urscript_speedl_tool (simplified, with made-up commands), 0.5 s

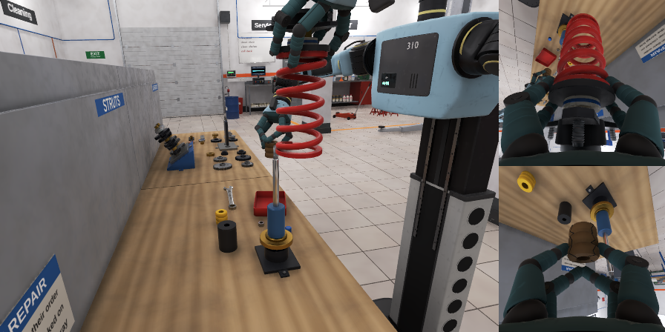R 52 202 826, -31 79 -53, 86 0 -51, 33, tips 19 -23 130, 19 27 131, -19 5 125, -19 -5 125. L 87 -27 501, -35 85 40, -75 1 -66, 66, tips 20 38 130, 19 -44 131, -19 -43 131, -19 43 131. Base. Camera 1264, -1 31 95, 100 3 0

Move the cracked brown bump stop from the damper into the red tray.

right: speedl(in_tool([0.215, -0.086, 0.055, 0.05, -0.01, 0.06]), a=5)
right: rq_move(213)
right: set_thumb([0.000, 0.000, 0.000])
right: set_index([0.000, 0.002, 0.000])
right: set_middle([0.000, 0.000, 0.000])
right: set_ring([0.000, 0.000, 0.000])
left: speedl(in_tool([-0.001, 0.000, 0.000, 0.00, 0.00, 0.00]), a=5)
left: rq_move(139)
left: set_thumb([0.000, 0.000, 0.000])
left: set_index([0.000, 0.000, 0.000])
left: set_middle([0.000, 0.000, 0.000])
left: set_ring([0.000, 0.000, 0.000])
set_base([0.000, 0.000, 0.000])
